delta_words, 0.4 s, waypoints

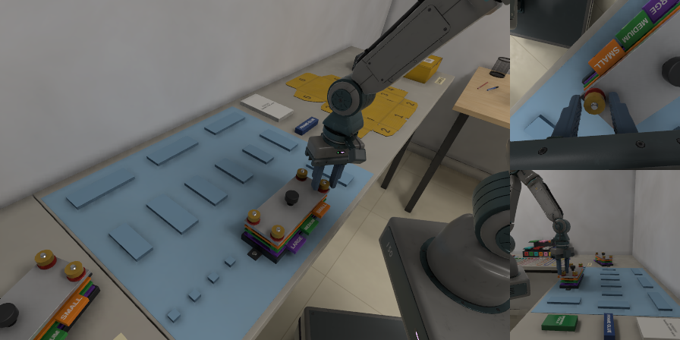R 202 458 527, 0 100 0, -97 0 -24, 34. Base. Camera 543, 5 63 77, 100 -9 0

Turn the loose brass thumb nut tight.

R right 0 cw 9 close 20 B500500500
